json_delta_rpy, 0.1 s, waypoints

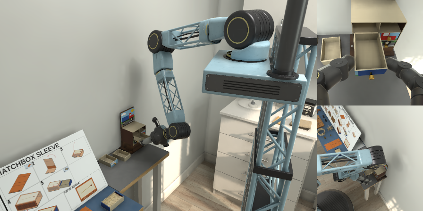R 519 -135 895, 76 -38 -53, -43 -90 5, 51, tips 0 -38 176, 30 100 173, 0 36 178, -30 99 174. Camera 35 1046 1653, 31 -86 -40, -94 -34 1

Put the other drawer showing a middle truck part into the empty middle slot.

{"arm": {"position": {"x": 9.2, "y": -2.0, "z": 0.6}, "rotation": {"roll": 0.1, "pitch": -0.1, "yaw": 0.0}, "grip": 0.24, "thumb": {"thumb_x": 0.0, "thumb_y": 3.7, "thumb_z": -0.6}, "index": {"index_x": 0.0, "index_y": 0.6, "index_z": -0.4}, "middle": {"middle_x": 0.0, "middle_y": -6.9, "middle_z": -1.5}, "ring": {"ring_x": 0.0, "ring_y": 0.1, "ring_z": -0.1}}}
